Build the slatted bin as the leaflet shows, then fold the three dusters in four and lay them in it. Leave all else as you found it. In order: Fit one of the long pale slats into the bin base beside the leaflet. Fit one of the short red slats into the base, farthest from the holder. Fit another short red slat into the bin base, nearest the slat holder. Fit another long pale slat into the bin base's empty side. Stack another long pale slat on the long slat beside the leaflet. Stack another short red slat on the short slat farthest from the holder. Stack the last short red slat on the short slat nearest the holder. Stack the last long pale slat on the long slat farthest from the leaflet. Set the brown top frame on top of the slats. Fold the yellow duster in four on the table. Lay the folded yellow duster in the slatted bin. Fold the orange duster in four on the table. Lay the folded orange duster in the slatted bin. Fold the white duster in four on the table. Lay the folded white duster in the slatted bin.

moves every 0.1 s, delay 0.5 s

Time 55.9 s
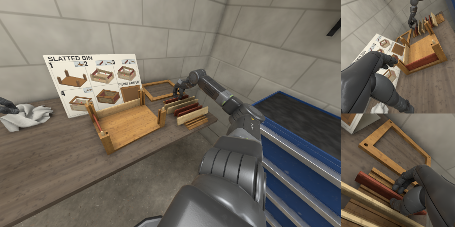C541 R524606417500600500445500583016t515531624i523562625m506562625r490540566l478539560e585570335 L393566300520594529446535423096t515512623i521394624m504394625r487393622l472396602e391568207 E446536

Rt500505500i500495500m500495500
hold
Rt500505500i500495500m500495500
Rt500505500i500495500m500495500
Rt500500499i500495500m500494500
Rt500507498i500497499m500497498
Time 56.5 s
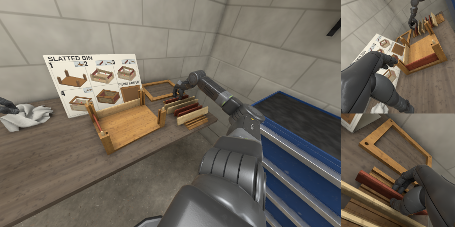C541 R524607417500600500445500583016t515531624i523562625m506562625r490540566l478539560e585570335 L392566300520594529446535423096t515512623i521394624m504394625r487393622l472396602e391568207 E446536

Rt502521492i498492496m500492495r500501498l501500498
Rt504534484i497487493m499487492r500500497
Rt505536482i497484492m499484491r500500497l501500497
Ri497483492r500500497
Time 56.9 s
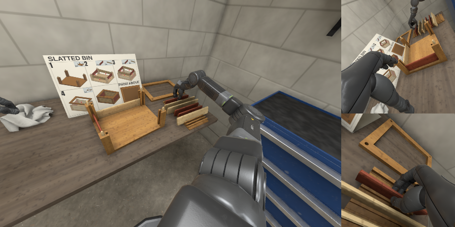C541 R524607417500600500445500583006t515535625i524556626m506556626r490540566l478539560e585570335 L392566300520594529446535423096t515512623i521394624m504394625r487393622l472396602e391568207 E446536

Rm501483490r500500497l501500498
Rr500500497l500500498
Rt504534482r500500497l500500498
R501497498
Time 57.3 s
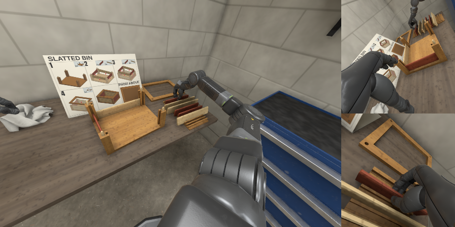C541 R524607417500600500445500583003t515538624i523556625m506556625r490540564l479539558e585570335 L392567300520594529446535423096t515512623i521394624m504394625r487393622l472396602e391568207 E446536

R501494498i495483492r500501497l500501498
R500489499
R500477499
R500465498i494482492r499501499l500501498
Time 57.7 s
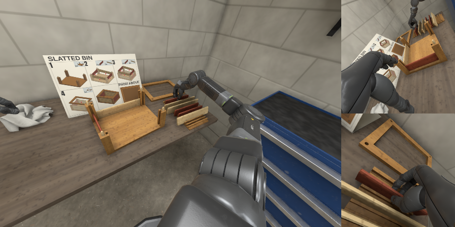C541 R524607417500600500445500583003t516538624i525555625m503555625r490540561l479539555e585570335 L393566300520594529446535423096t515512623i521394624m504394625r487393622l472396602e391568207 E446536

R499454497
R497446496
R495443495r500501499l500501499
R493444493500498500500
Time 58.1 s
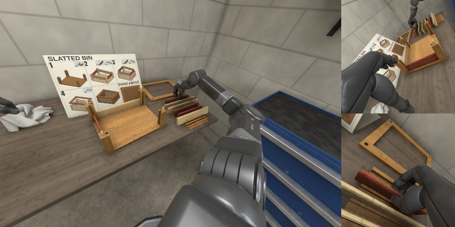C541 R525606417500600500445500583003t516538624i526555625m504555625r491541558l479540553e585570335 L392566300520594529446535423096t515512623i521394624m504394625r487393622l472396602e391568207 E446536

R490458489500492500500
R487473486500486500500
R485488484500482500500
R484495484500480500500i492482491r500501500
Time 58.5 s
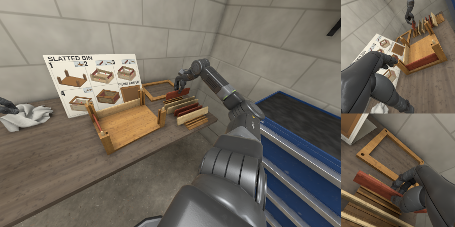C541 R524587416500600500445500583003t516537624i527554625m504556625r490542557l478541551e582563338 L392566300520594529446535423096t515512623i521394624m504394625r487393622l472396602e391568207 E446536

R484498484500480500500
R484498485500480500500
R484498485500480500500
R484499485500480500500
